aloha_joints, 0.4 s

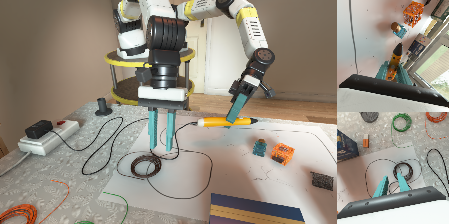R joints 3 68 -20 49 0 49 36, 829 -342 74, 20 -20 -96, -71 -71 0, 30. L joints 8 76 22 61 51 35 -2, 828 -113 69, 33 -80 -51, 55 -27 79, 31. Camera 1189 -504 368, -79 41 -46, 48 88 -4
[0.131, 1.325, 0.385, 1.071, 0.883, 0.609, -0.028, 0.28, 0.058, 1.182, -0.349, 0.862, -0.002, 0.847, 0.620, 0.28]

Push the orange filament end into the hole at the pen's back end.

[0.132, 1.325, 0.386, 1.071, 0.883, 0.608, -0.029, 0.00, 0.159, 1.106, -0.339, 0.950, -0.009, 0.764, 0.509, 0.28]
